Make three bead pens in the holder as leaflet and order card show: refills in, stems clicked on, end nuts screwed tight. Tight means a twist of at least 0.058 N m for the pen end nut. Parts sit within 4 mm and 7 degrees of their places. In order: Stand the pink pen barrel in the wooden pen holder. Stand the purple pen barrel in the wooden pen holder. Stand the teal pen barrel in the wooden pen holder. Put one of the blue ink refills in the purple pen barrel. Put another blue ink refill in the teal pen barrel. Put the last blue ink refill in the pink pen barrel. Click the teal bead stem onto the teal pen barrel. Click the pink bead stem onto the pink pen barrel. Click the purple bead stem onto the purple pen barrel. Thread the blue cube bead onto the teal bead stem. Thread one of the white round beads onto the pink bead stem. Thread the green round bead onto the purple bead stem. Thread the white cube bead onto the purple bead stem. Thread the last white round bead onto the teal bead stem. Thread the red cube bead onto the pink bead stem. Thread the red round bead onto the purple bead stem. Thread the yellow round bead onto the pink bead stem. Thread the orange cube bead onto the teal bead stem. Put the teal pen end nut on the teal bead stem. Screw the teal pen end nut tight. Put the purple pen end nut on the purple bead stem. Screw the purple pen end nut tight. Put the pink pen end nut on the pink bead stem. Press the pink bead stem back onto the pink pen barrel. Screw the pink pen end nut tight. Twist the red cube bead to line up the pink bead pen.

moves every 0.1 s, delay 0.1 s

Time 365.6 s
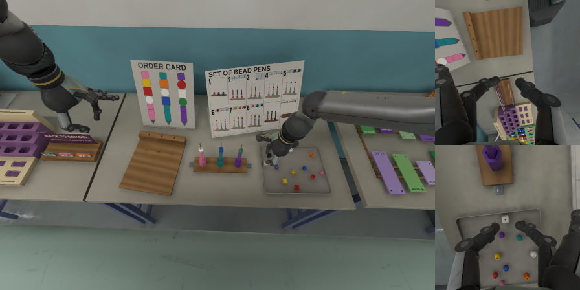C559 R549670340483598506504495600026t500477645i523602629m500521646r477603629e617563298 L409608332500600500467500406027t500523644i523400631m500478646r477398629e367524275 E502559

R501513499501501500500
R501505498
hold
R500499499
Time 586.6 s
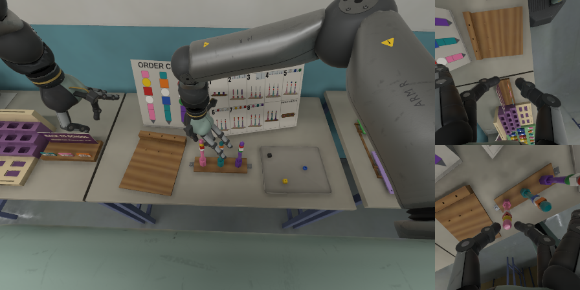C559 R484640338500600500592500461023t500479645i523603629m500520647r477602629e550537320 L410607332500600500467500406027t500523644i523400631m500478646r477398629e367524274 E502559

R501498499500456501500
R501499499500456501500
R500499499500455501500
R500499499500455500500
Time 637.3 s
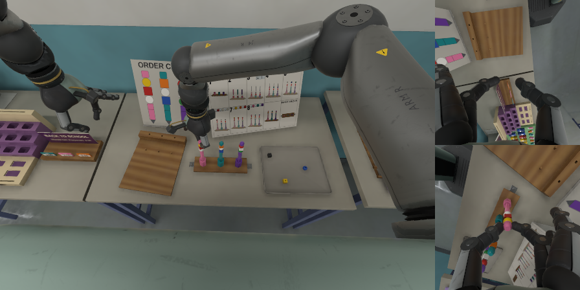C559 R484641338500600500450500587010t500485645i523580644m500514647r477580644e551542320 L410607332500600500467500406027t500523644i523400631m500478646r477398629e367524275 E502559

Rt500503499i500504498m500496498
R501500498500499500500t500501500i500499501m500499500r500498501
R501500498500497500500t500500499i500496502m500501500r500495503
R501500499500494500500t500499500
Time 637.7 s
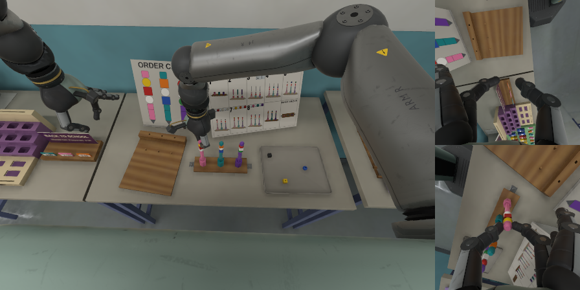C559 R484641338500600500450500587012t500485645i523586641m500514647r477586641e551542320 L410607332500600500467500406027t500523644i523400631m500478646r477398629e367524275 E502559

R501499499500491500500
R500499499500483500500t500499500m500501500r500499500
R500499499500474501500t500496500m500503500
R500499499500462501500t500493500i500507497m500506500r500507496
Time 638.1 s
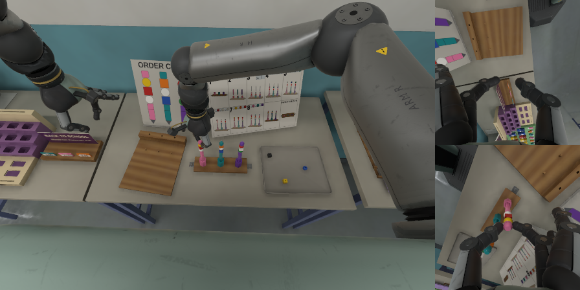C559 R484641338500600500440500580014t500484645i523582643m500516647r477582644e550541320 L410607332500600500467500406027t500523644i523400631m500478646r477398629e367524274 E502559

R501498498500452501500t500495500i500512493m500504500r500513492e492484497
R500498498500446501500i500513491r500515490
R500498498500446501500i500511492m500500499r500513491
R500498498500446501500i500509493r500509493
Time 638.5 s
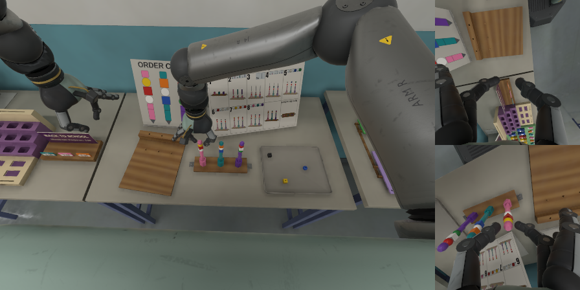C559 R483641338500600500405500531024t500479645i523590639m500520647r477590639e548535319 L409607332500600500467500406027t500523644i523400631m500478646r477398629e367524274 E502559

R501498499501446501500i500506495r500505496e490482495
R501499498501446501500i500504497r500502498
R501499498500446501500r500504496e493489496
R501499498500445501500e495496498
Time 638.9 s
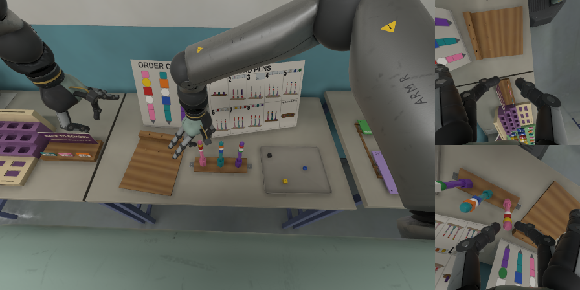C559 R483641338500600500418500443024t500478645i523602630m500520646r477600632e544528317 L410607332500600500467500406027t500523644i523400631m500478646r477398629e367524275 E502559

R501498499500447501500e498501500
R501499498500455501500r500503498
R502500499500466501500e497499499
R501499499500481500500
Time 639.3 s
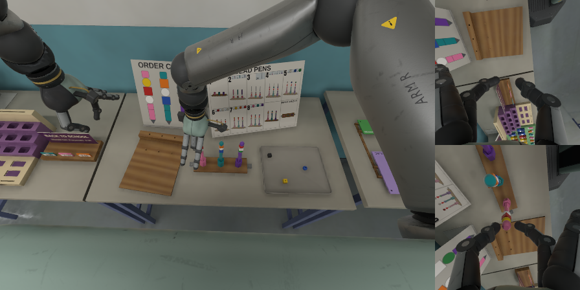C559 R483641338500600500474500403024t500478645i523603629m500520646r477600632e544526316 L410607332500600500467500406027t500523644i523400631m500478646r477398629e367524275 E502559

hold
hold
hold
Rt500503499m500499500
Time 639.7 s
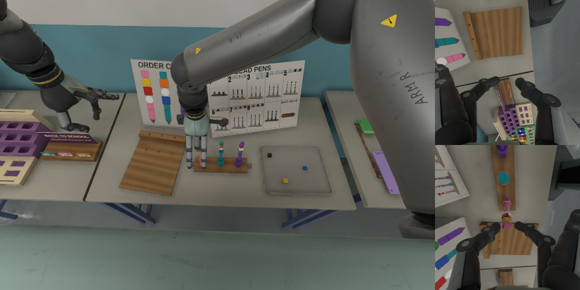C559 R483641338500600500498500400024t500478645i523603629m500520646r477602629e543525316 L410607332500600500467500406027t500523644i523400631m500478646r477398629e367524275 E502559

Rt500506499m500496500
Rt500506500
R501498498m500496500
Rt500504500m500496500
R501499499t500504500m500496500
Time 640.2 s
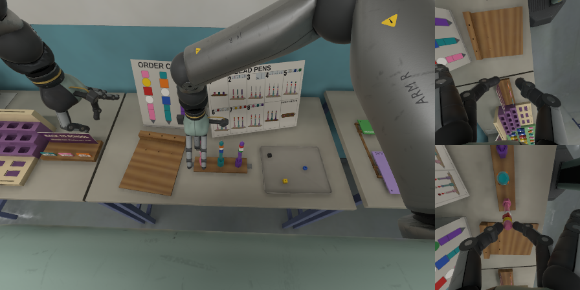C559 R483641337500600499498499400015t500483645i523603629m500516646r477602629e543525316 L410607332500600500467500406027t500523644i523400631m500478646r477398629e367524275 E502559

Rt500501500m500499500
Rt500503499i500498502m500495498r500497503
Ri500496503r500494505
Rt500504498i500495504m500494498r500494505
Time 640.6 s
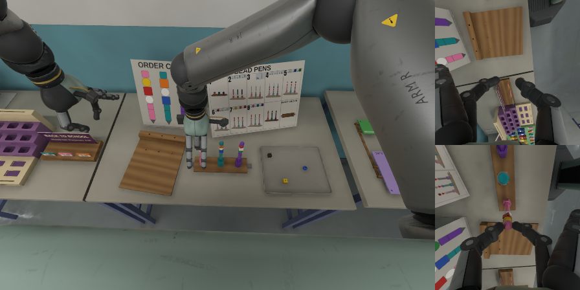C559 R483641337500600500498500400013t500485645i523602630m500515647r477601630e543525316 L410607332500600500467500406027t500523644i523400631m500478646r477398629e367524275 E502559

Ri500496503
Ri500494504r500496503
Ri500494504r500496503
hold
